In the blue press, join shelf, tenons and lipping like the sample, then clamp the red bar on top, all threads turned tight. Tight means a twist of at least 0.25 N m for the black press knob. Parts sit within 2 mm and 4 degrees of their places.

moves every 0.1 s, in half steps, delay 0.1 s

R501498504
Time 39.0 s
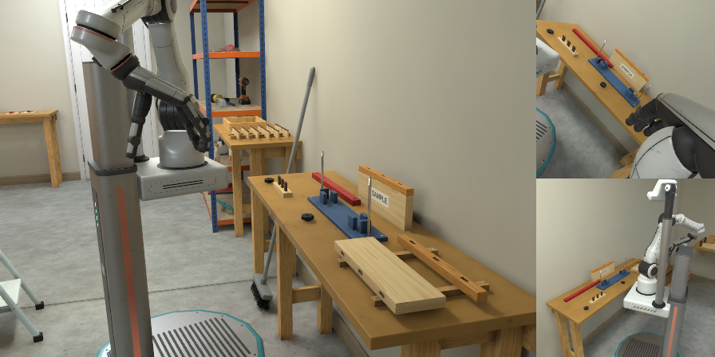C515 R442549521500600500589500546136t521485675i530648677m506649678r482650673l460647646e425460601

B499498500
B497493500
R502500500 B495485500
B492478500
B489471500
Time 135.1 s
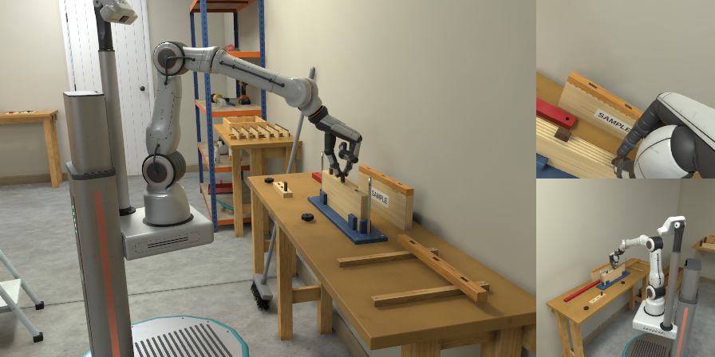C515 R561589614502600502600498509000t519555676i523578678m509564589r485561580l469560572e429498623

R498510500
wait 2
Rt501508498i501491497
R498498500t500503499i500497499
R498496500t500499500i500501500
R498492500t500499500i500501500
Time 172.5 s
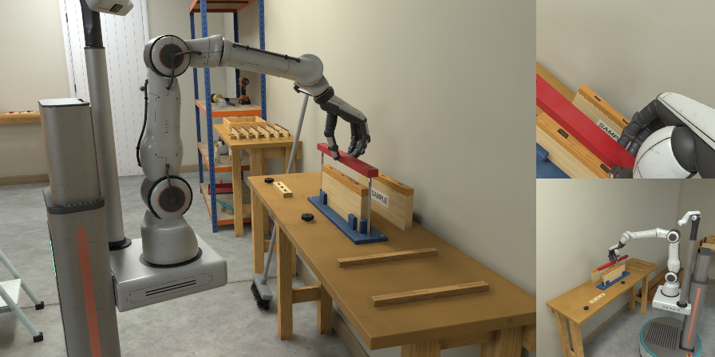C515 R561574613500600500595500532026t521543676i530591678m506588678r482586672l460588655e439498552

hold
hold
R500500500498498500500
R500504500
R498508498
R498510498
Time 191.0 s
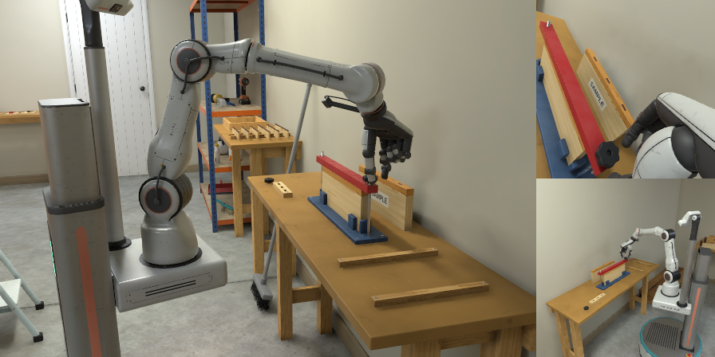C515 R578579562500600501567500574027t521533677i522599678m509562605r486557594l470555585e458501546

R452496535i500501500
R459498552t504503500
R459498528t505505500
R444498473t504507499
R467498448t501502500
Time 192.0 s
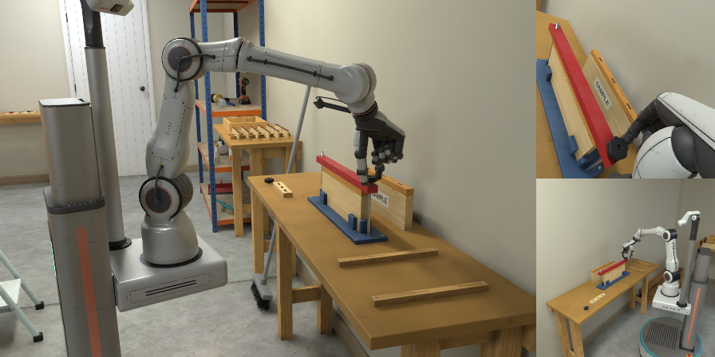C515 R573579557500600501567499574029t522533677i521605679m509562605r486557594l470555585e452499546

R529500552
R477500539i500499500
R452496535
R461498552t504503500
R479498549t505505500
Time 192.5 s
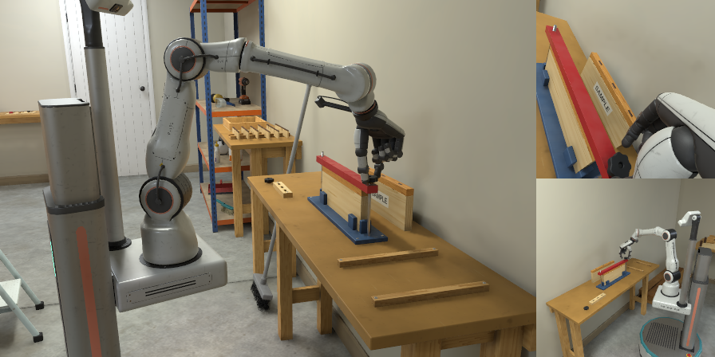C515 R573579567500600500567500574032t519528677i521600678m509562605r486557594l470555585e453500547

R491498525t504507499
R497498505t501505499
Rt499501500
Rt499499500
R481498478t499498500
R450500448
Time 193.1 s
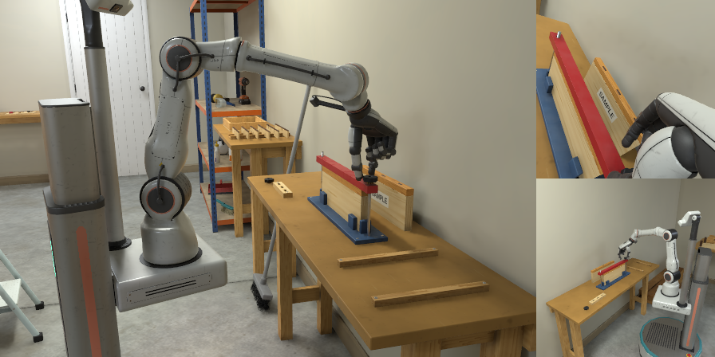C515 R571579572500600500567500574026t522534676i521600678m509562605r486557594l470555585e450499548

R466498444
R519498463
R548500467
R541502448i499499500
R540502470i499495499
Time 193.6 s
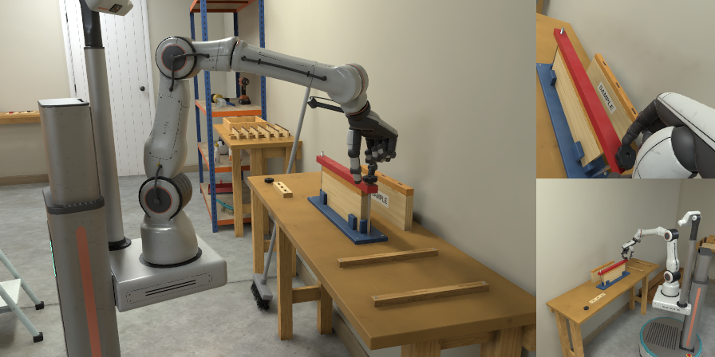C515 R570579562501600501567499574030t522532676i522605679m509562605r486557594l470555585e450499547

R552500525i500492499
R529500552
R479500537i500499500
R454494535
R459496554t504503500
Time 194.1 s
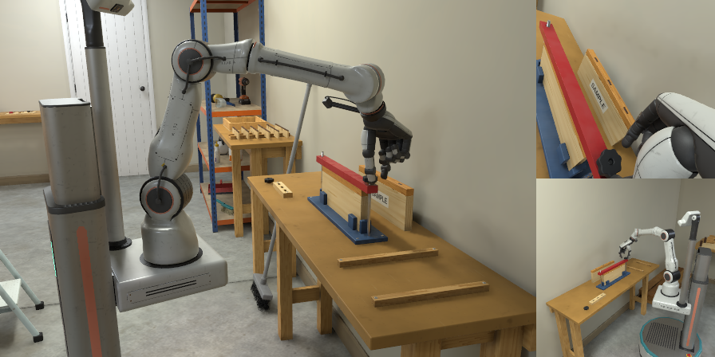C515 R576579564500600500567500574029t518530676i521600678m509562605r486557594l470555585e456500547

R458498530
R444500473t503507500
R469498448t501502500
R519498461t499500500
R546500467t499499500
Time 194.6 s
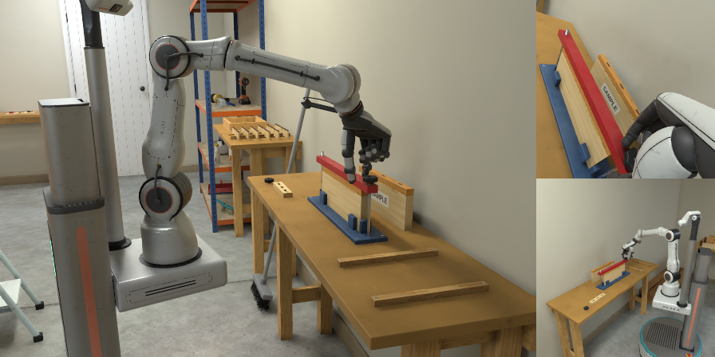C515 R565579564501600500567499574026t522534677i521600678m509562605r486557594l470555585e445498548

R539502448
R540502468
R554500523i500491499
R529500552i500496500
R479500541i500499500
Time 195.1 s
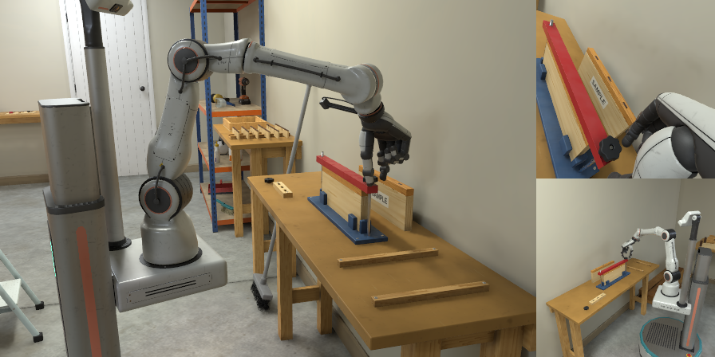C515 R577579560500600501567499574027t522533677i521600678m509562605r486557594l470555585e458501545

R453496537i500501500
R459496552t504502500
R459498528t505504500
R446498473t504506499
R467498448t501502500
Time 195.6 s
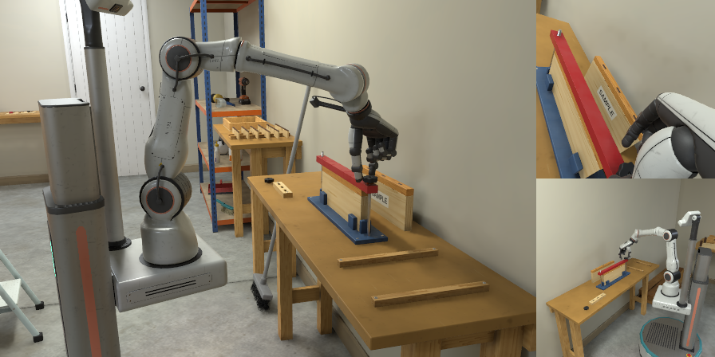C515 R569579570500600500567500574029t521531677i522600678m509562605r486557594l470555585e449499548

R519498463t499500500
R546502467
R541502448i499498500
R540500470i499494499
R554500525i500491499
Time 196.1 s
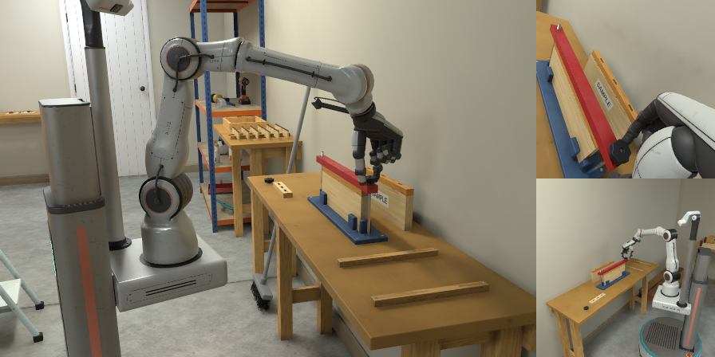C515 R572579559500600501567499574030t522533677i521607679m509562605r486557594l470555585e452499546

R529500552
R479500539i500499500
R452496535i500501500
R459498552
R458498530t505504500
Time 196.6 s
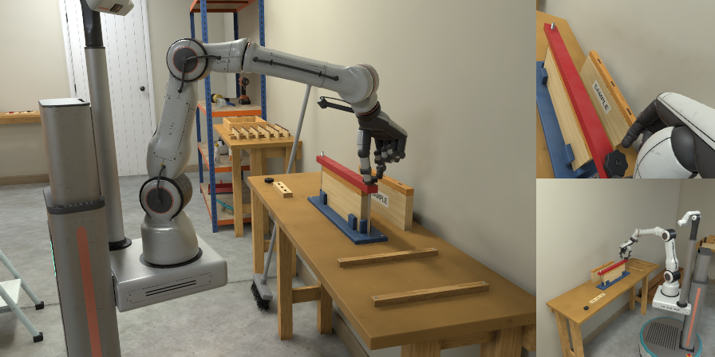C515 R574579566500600500567500574030t518529677i522599678m509562605r486557594l470555585e453500547

R446498473t504506499
R469498448t501502500
R519498463
R546500467t499499500
R539502446
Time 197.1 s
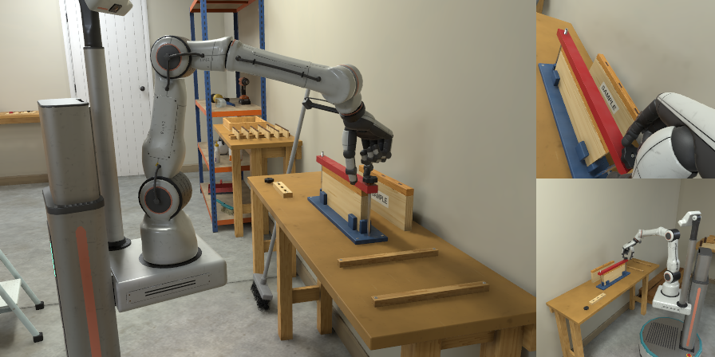C515 R567579564501600501567498574028t522533677i522602678m509562605r486557594l470555585e447498547

R538500468i499495500
R554500525i499491499
R549500550i500496500
R522500527i500499500
hold
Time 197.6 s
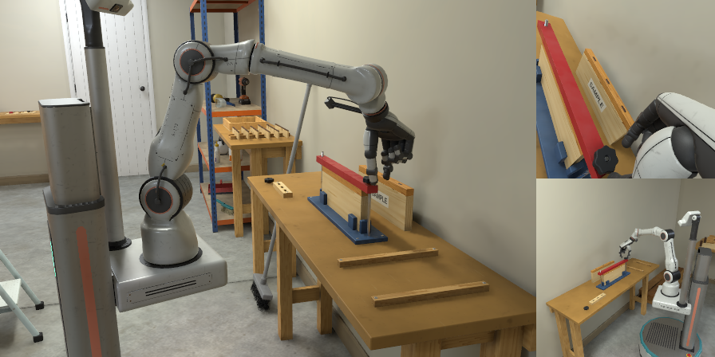C515 R580580563499600500567500574027t522532677i521600678m509562605r486557594l470555585e460502546

Rt500502500
hold
Rt500503500
Rt501503500
R498498502
Rt501503500
hold
Rt502504499
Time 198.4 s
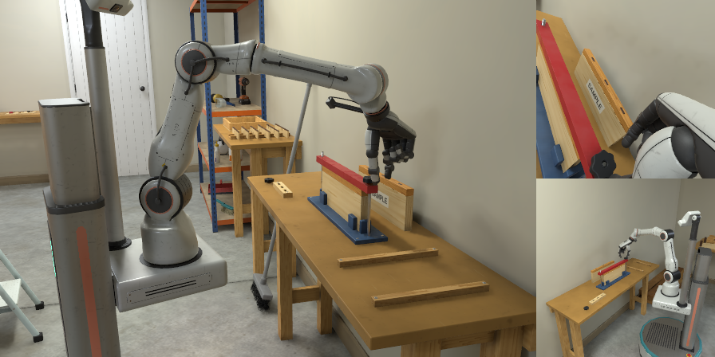C515 R580579564500600500567500574028t520531677i521600678m509562605r486557594l470555585e460502546

hold
R492500503t502505499
R467498511
R446498522
R451498543t507504500
R460498548t509507500
R452498505t507510499
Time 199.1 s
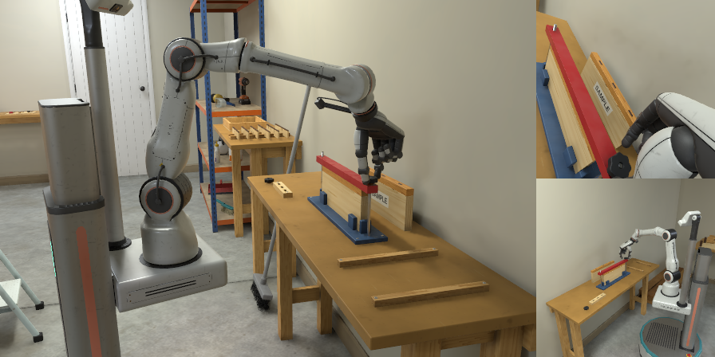C515 R572580568501600500567499574032t518528677i521600678m509562605r486557594l470555585e452499547

R449498455
R491498449t498498500
R537500473t497496501
R542502494
R525502503
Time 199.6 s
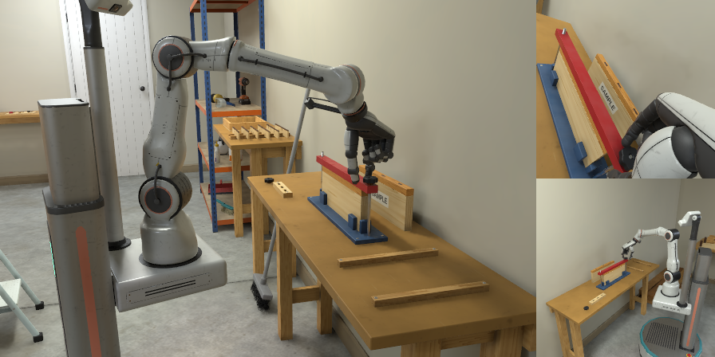C515 R568579564501600501567499574025t523535676i522601678m509562605r486557594l470555585e449499547

R507498505t499499500
R500498502
hold
hold
hold
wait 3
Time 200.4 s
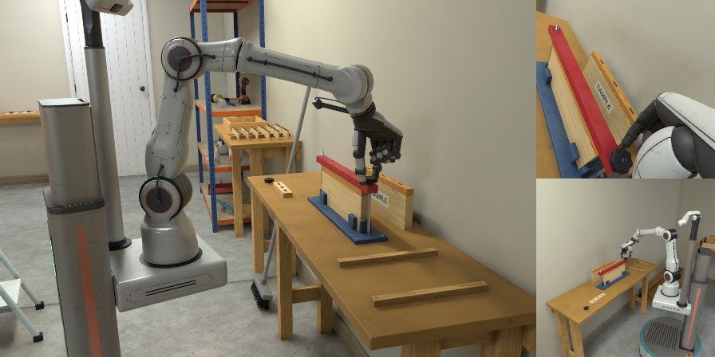C515 R572580564500600500567499574027t521533677i521600678m509562605r486557594l470555585e452499547

R493498493
R490498483
R499498464
R516500451
R541502490
R550500542i501493499
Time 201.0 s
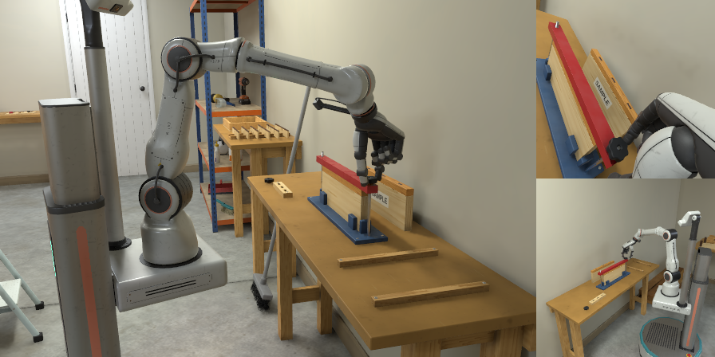C515 R572579558501600501567499574030t521533677i521605679m509562605r486557594l470555585e453500546

R513500551
R464498529i500499500
R455496508i499501500
R471498496t505503500
R489500493
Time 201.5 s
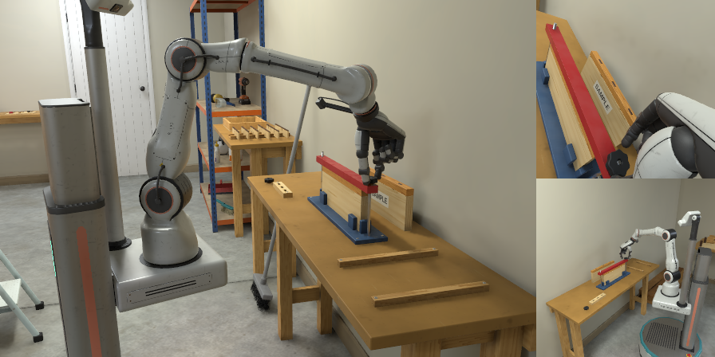C515 R573580565501600500567500574029t519531677i522600678m509562605r486557594l470555585e453500547

Rt501501500
R498498500
Rt499500500
R498494500t499498500i500502500
R500478498t499492500i500507500
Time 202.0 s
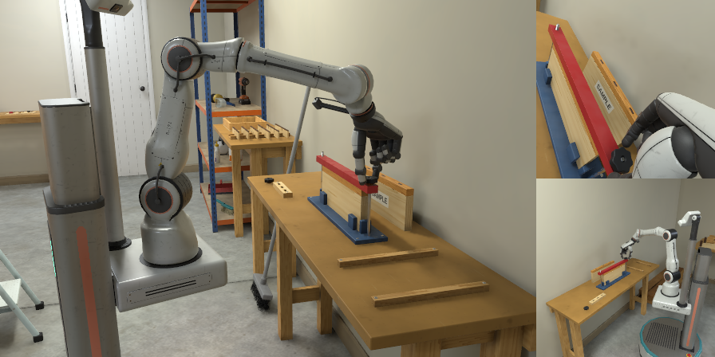C515 R572580564500600500567499574027t522533677i521601678m509562605r486557594l470555585e452499547

R498460500t500491500i500509500
R485446510500502500500
R471444526500504500500
R455462553500506500500
R442484577500506500500
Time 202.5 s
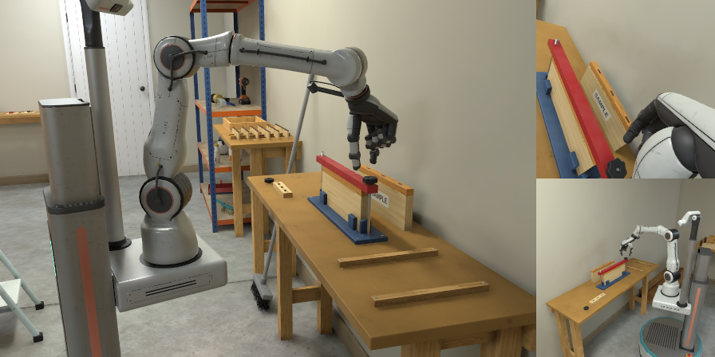C515 R568568568501600501569499572041t521524677i521610678m509562605r486557594l470555585e447498548

R440502589500506500500
R442508593500508500500
R446514594500508502500
R447514596500508502500
R449516596502510500500
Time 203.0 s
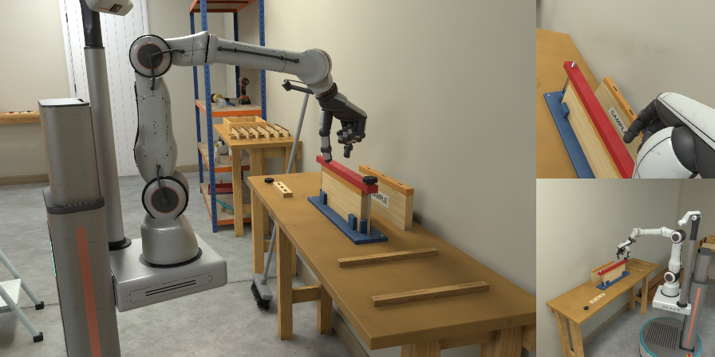C515 R552570593500600499574501567041t521524677i521610678m509562605r486557594l470555585e431497549

R451518596502510500500
R453518595502510500500
R453518595502510500500
R455518595502512500500
R455520595502512500500
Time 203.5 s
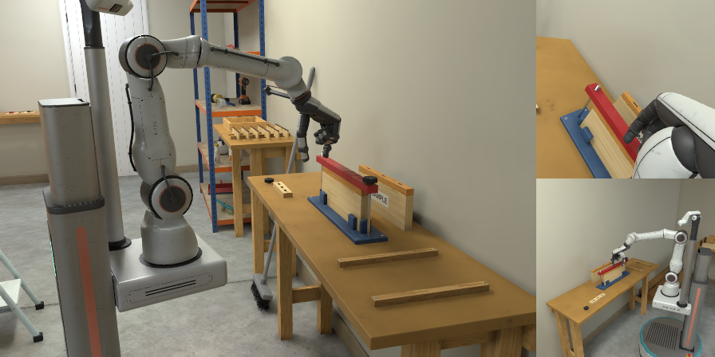C515 R538575620500600499581501559041t521524677i521610678m509562605r486557594l470555585e426498545

R455520597504512499500
R457520597504512499500
R459522597502512502500
R459522597502512502500
R459522597502512500500
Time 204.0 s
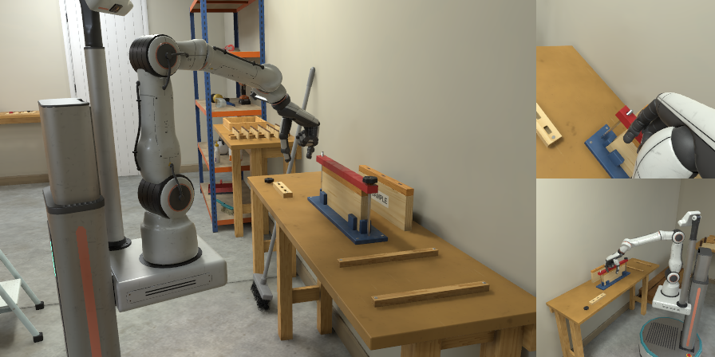C515 R527581647500600499587500549041t521524677i521610678m509562605r486557594l470555585e433497549

R459522599502512500500
R461522598502510502500
R461524598502510502500
R463524596502512500500
R463524600502512500500
